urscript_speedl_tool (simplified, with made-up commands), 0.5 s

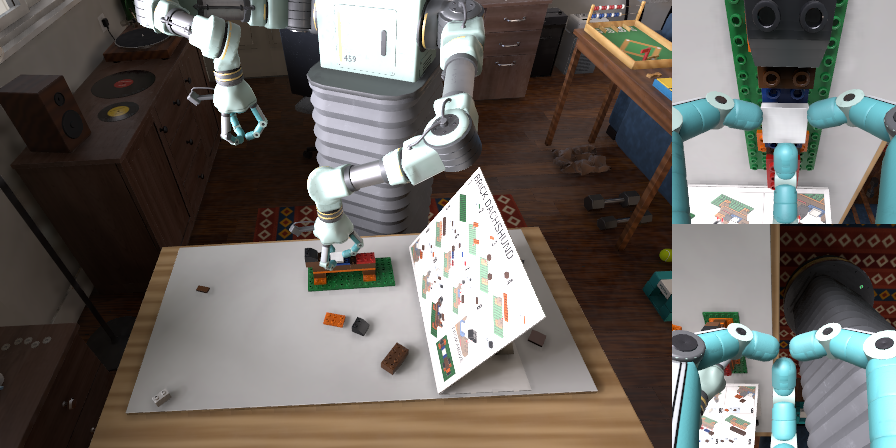R -253 565 915, 0 100 0, 46 -1 89, 10, tips 0 -13 133, 11 7 133, -11 6 133. L -39 825 755, 6 100 1, -55 3 83, 31, tips 0 27 133, 22 -13 132, -17 -8 131. Base. Camera 906, -4 68 73, 100 5 0

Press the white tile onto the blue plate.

right: speedl(in_tool([0.000, 0.000, 0.000, 0.00, 0.00, 0.00]), a=5)
right: rq_move(237)
right: set_thumb([0.000, 0.000, 0.000])
right: set_index([0.000, 0.000, 0.000])
right: set_middle([0.000, 0.000, 0.000])
left: speedl(in_tool([-0.002, 0.001, -0.020, -0.05, 0.11, 0.00]), a=5)
left: rq_move(170)
left: set_thumb([0.000, 0.010, -0.002])
left: set_index([0.009, -0.007, 0.000])
left: set_middle([-0.017, -0.012, 0.002])
set_base([0.000, 0.000, 0.000])
